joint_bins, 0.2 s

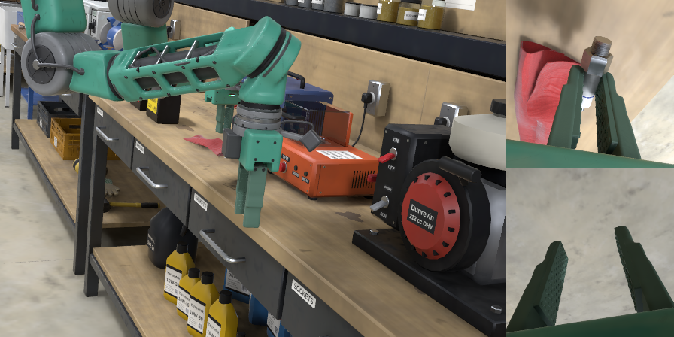R joints 28 -55 59 103 129 136 86, 253 -368 150, 0 0 -100, 26 -97 0, 47. L joints 64 -21 25 100 133 131 16, 158 564 70, 0 -1 -100, -79 -61 0, 14. Torso joints 468. Base. Camera 256 -1364 486, 0 97 -25, 99 3 12

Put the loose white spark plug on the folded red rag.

128 128 128 128 128 128 128 116 140 155 121 100 138 114 124 21 128 128 128 128
